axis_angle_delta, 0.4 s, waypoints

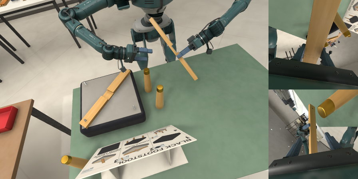R 406 -161 254, 7 94 -34, -38 -29 -88, 75. L 415 22 201, -1 -83 -56, 72 -39 57, 50. Base. Camera 958 -282 752, -58 1 -81, 21 97 -14

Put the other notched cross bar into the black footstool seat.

right position: -1.3 6.0 2.7; rotation: 0.97 -0.12 0.21 19.4
left position: 4.3 -1.1 6.1; rotation: -0.79 -0.56 -0.24 27.1; gripper: 4.0
base: 0.0 0.0 0.0
